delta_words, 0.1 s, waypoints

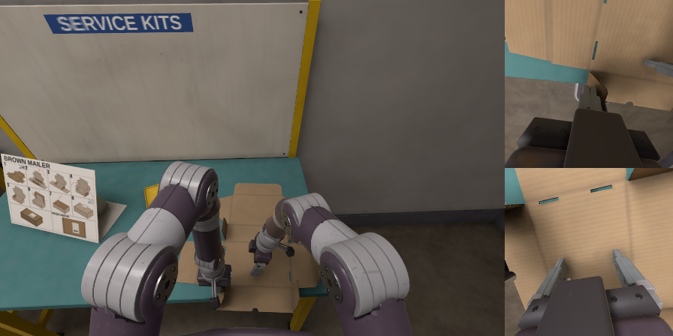R 9 877 413, -27 96 1, 3 0 100, 87. L -111 835 301, 0 100 0, 100 0 -3, 0. Base. Camera 895, 0 70 72, 100 0 0

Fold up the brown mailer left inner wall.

R down 10 near 2 tipnear 1 open 1 L left 80 away 30 tipnear 1 open 5 B500500500
